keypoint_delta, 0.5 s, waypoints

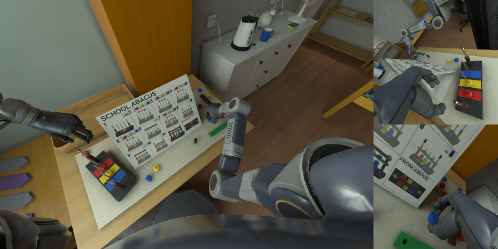R 134 634 439, 1 100 1, -58 0 81, 22, tips 15 28 124, 24 64 126, 6 64 126, -10 41 58, -21 40 53. L -402 464 226, 1 100 0, -100 1 -5, 46, tips 15 -16 124, 24 -77 125, 6 -78 126, -10 -40 64, -21 -39 59. Base. Head -11 57. Camera 690, 0 84 54, 100 0 0

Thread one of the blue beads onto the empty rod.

R428458424490501509507501485t501515496i499491498m500492497r500501498l500501498 L466491552502499500493500500t500499500i500501500m500500500r500500501l500500500 E499500
